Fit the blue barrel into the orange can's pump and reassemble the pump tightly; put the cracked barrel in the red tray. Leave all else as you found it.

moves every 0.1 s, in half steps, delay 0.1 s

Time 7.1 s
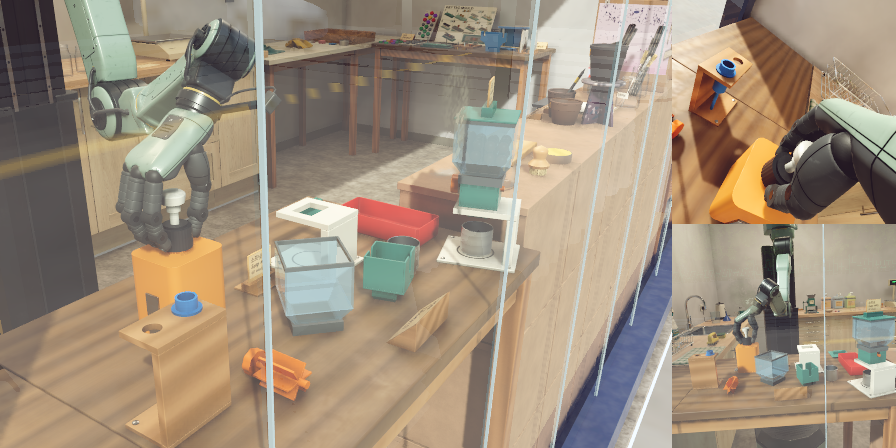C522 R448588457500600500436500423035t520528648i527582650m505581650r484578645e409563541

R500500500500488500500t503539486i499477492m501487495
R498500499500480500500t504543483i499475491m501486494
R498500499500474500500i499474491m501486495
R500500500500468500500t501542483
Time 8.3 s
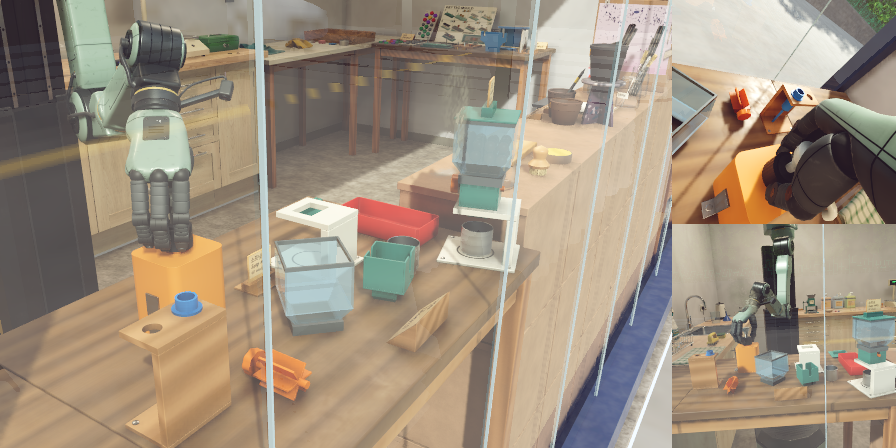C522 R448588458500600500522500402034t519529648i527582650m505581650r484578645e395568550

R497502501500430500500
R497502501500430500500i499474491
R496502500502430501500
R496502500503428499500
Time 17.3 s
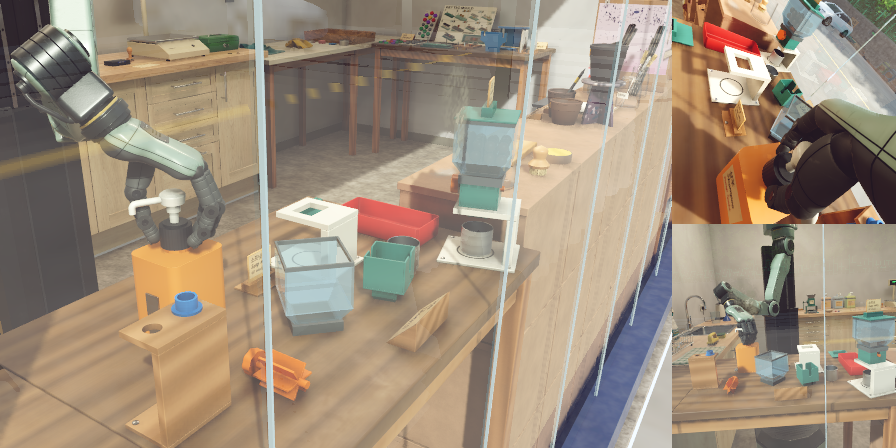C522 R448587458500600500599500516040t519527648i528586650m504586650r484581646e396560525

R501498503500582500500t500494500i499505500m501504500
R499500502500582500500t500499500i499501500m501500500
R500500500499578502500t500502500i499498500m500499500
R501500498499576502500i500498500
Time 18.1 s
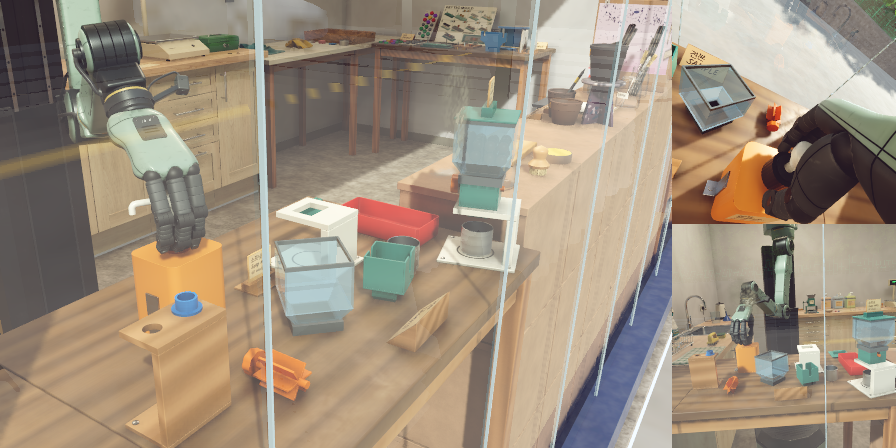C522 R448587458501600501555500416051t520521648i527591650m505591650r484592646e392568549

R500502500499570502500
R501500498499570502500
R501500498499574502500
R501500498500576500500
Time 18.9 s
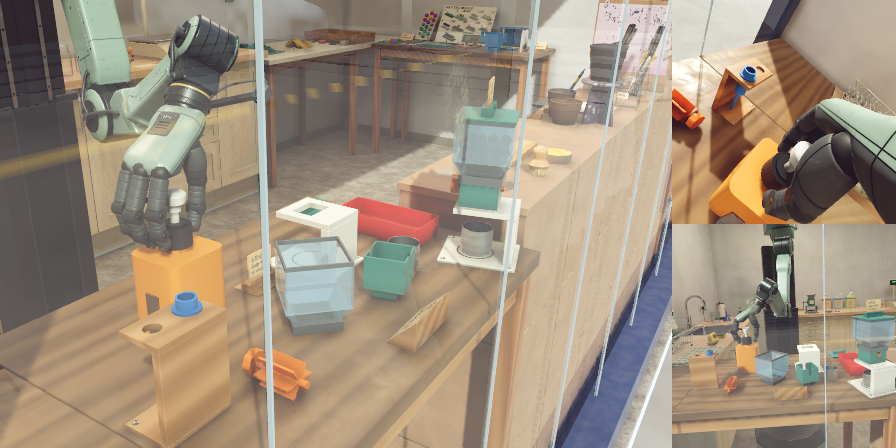C522 R448587458501600500449500414051t520521648i527591650m505591650r484592646e405565543

R502498501
hold
hold
hold
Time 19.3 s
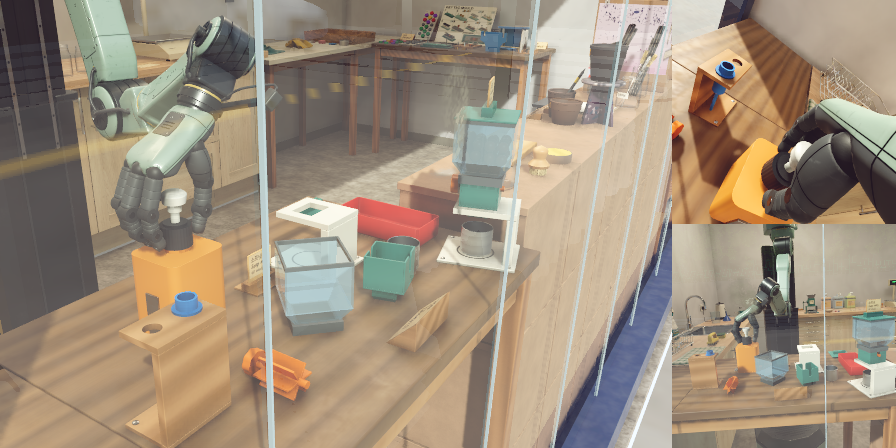C522 R448587458500600500435500424051t520521648i527591650m505591650r484592646e409563540

Rt500501500i500499500m500498500r500498500
Rt500504500i500495500m500495500r500495500
R500500500500498500500r500495500
Rt500504500i500495500m500495500r500495500
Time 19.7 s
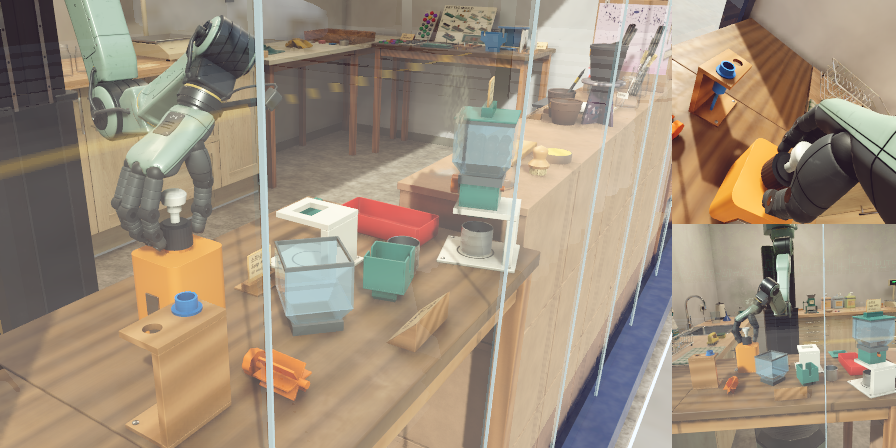C522 R448587458500600500436500423049t520522648i527590650m505589650r484590646e409563540

Rt500503500i500495500m500495500r500495500
Rt500503500i500495500m500495500r500495500
R500500500500498500500t500503500i500501500m500495500r500495500
R500500500500494500500t500502500i500498500m500499500r500495500
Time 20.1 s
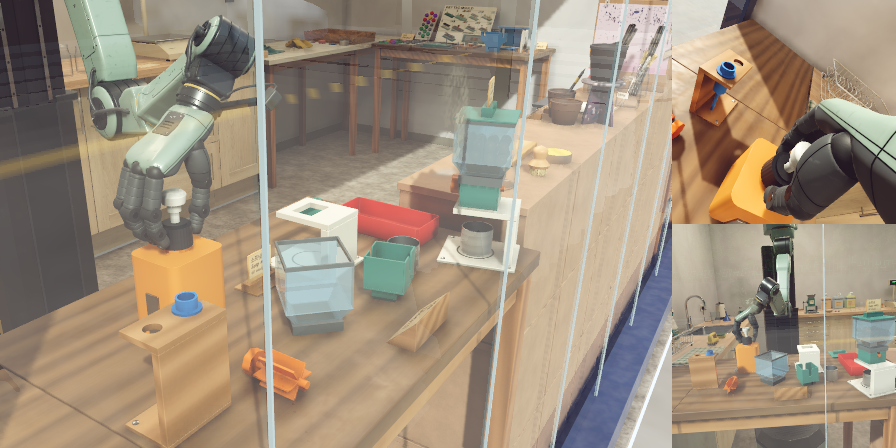C522 R448587458500600500436500423039t520526648i527585650m505584650r484583646e409563541

R500500500500472500500t500509499i500494499m500498499
R499500502500448500500t501516497i500490498m500496498
R499500502500432500500t501518496i500490498m501495498
R499500502501424498500t501519495i500488497m501493498
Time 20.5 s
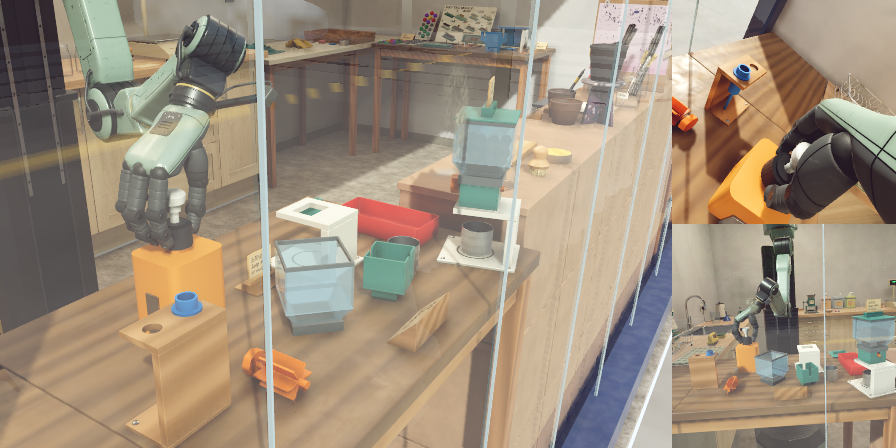C522 R448587458500600500454500411037t520527649i527584650m505583650r484579646e405565544

R499500502501422498500r500498500
R500500500498424499500t500518496
R500500500498428499500m500493498
R499498502501430498500
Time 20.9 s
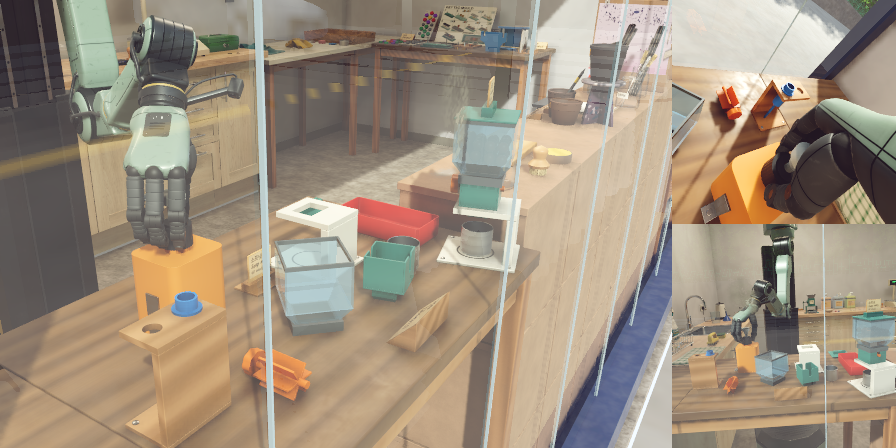C522 R448587458500600500510500400036t521528648i528583650m505582650r484577646e396568550

R499500502501430498500
R499500502500430500500
R499500502500428500500
R500500500501426498500
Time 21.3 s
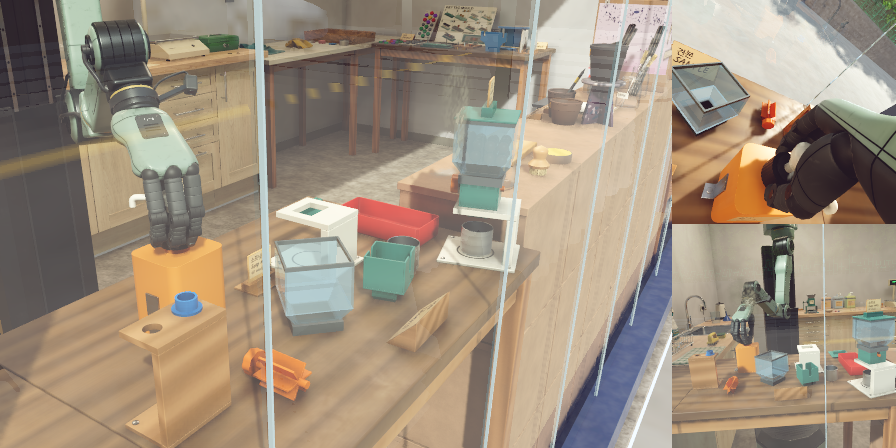C522 R448587458500600500554500416036t520528648i528583650m505582650r484577646e393568548

R500500500501426498500
R500500500500422500500
R500500500500416500500
R500500500502414501500
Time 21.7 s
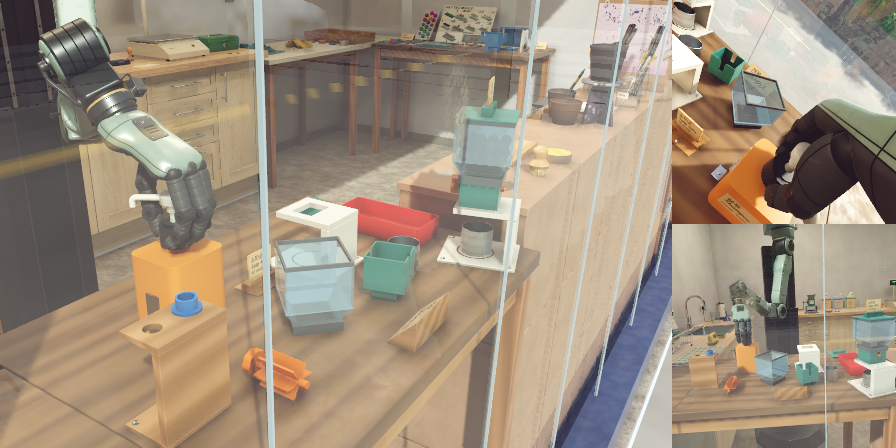C522 R448587458500600500594500465036t520528648i528583650m505582650r484577646e393565538

R500500500502422501500
R500500500503438499500
R500500500501466498500
R500500500500490500500
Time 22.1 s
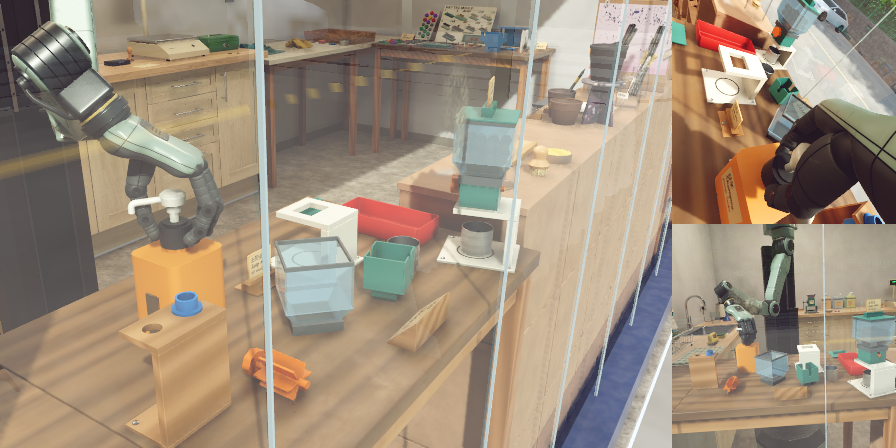C522 R448587458500600500598500522036t520528648i528583650m505582650r484577646e396560523

hold
hold
Rt501513497i499492498m500495498
Rt500504500i500498500m500499500
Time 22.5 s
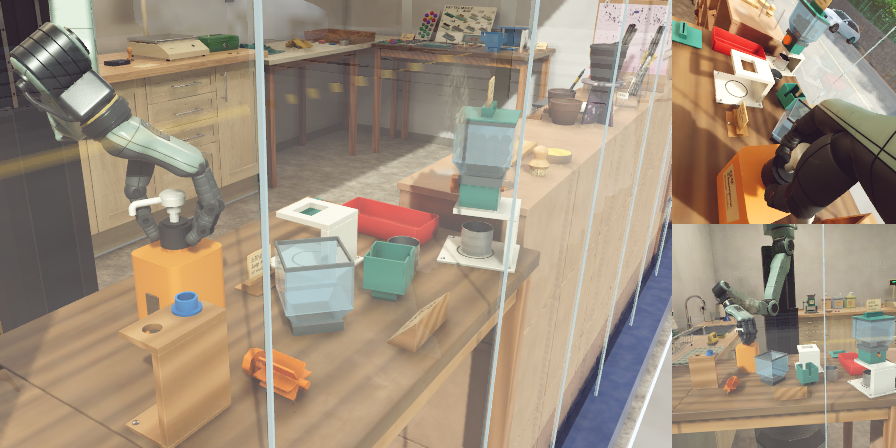C522 R448586458500600500597500526036t520528648i528583650m505582650r484577646e397559522

Rt500499500i500501500m500501500
R500500500500506500500r500501500
R500500500500528500500i500501500m500501500r500502500
R502500501500554500500t500499500i500501500m500501500
R501500503500572500500t500497500i500503500m500504500r500504500
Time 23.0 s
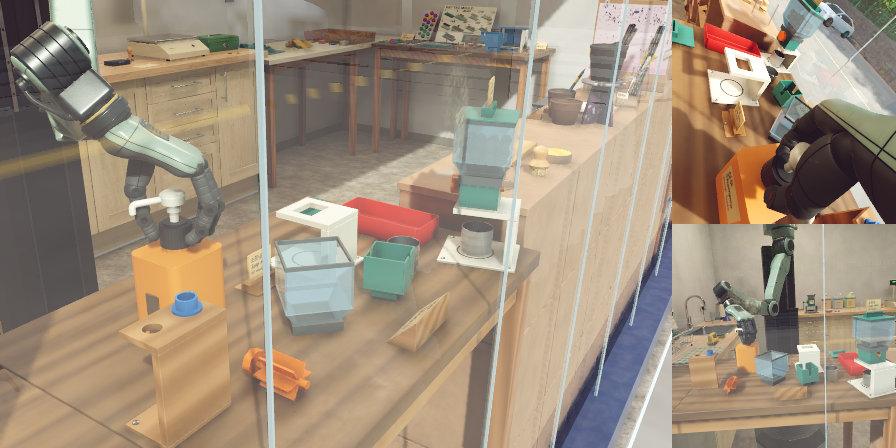C522 R448586458500600500599500517040t520526649i528585650m505584650r484577646e396560524

R501500503500580500500t500493500i500507500m500507500r500509500
R501500503500582500500t500495500i500505500r500511500
R500500500499580502500t500498500r500510500
R501500498497578501500i499500500
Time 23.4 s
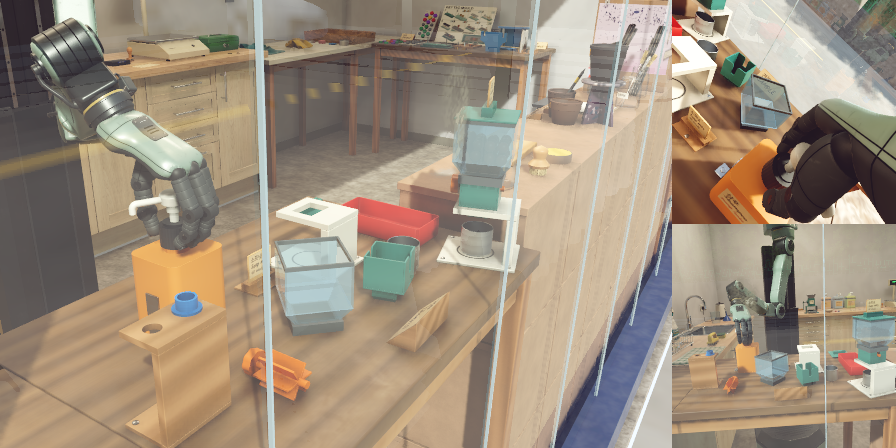C522 R448586458500600501592500460051t520521649i528591650m505590650r484586646e393566539

R501500498498576499500
R500500500500572500500
R502500501499570502500
R502500501499570502500
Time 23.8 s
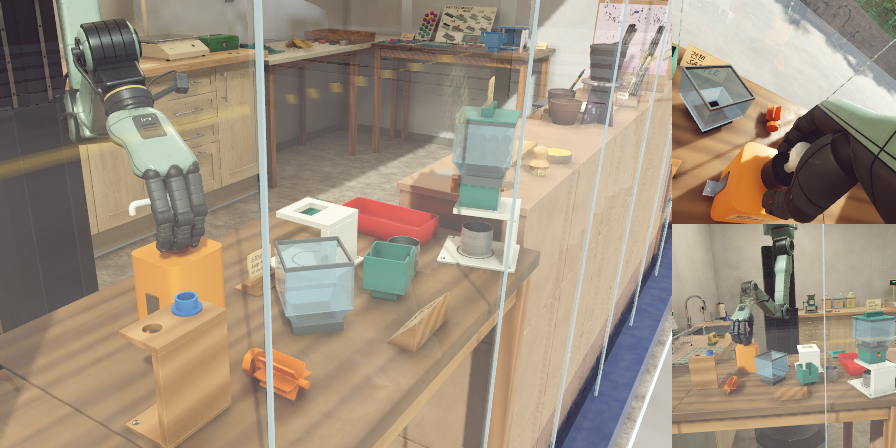C522 R448586458501600501561500420051t520521649i527591650m505591650r484592646e393568548

R500502500499572502500
R501502498499572502500
R501500498499572502500
R500500500500576500500
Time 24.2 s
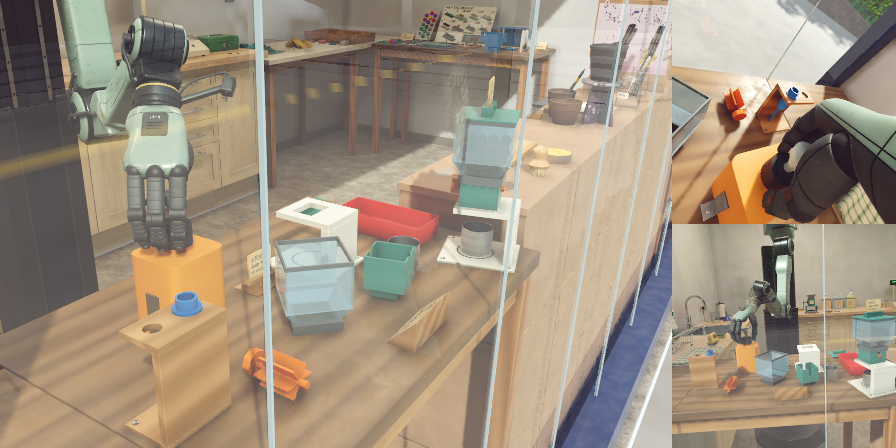C522 R448587458500600500504500400051t520521649i527591650m505591650r484592646e396568549

R502500501502578501500
R503500499502572501500
R501500498501562503500
R500500500501538503500
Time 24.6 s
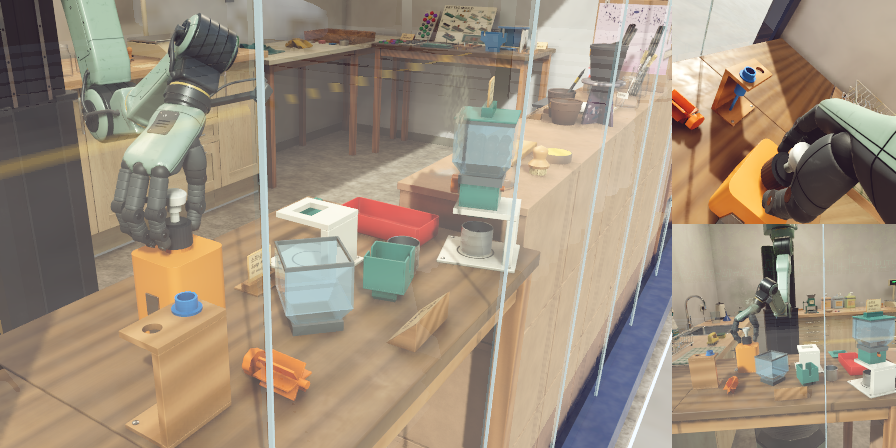C522 R448586458501600500449500414051t520521649i527591650m505591650r484592646e405565543

hold
hold
hold
Rt500502500i500498500m500498500r500498500
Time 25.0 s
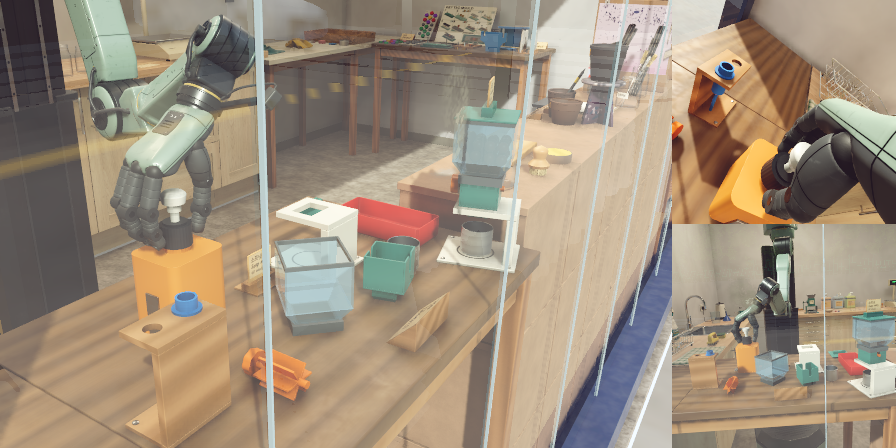C522 R448587458500600500435500424051t520521649i527591650m505591650r484592646e409563540

Rt500506500i500494500m500494500r500495500
R501500498500498500500r500495500
Rt500505500i500494500m500494500r500495500
Rt500499500i500494500m500494500r500495500
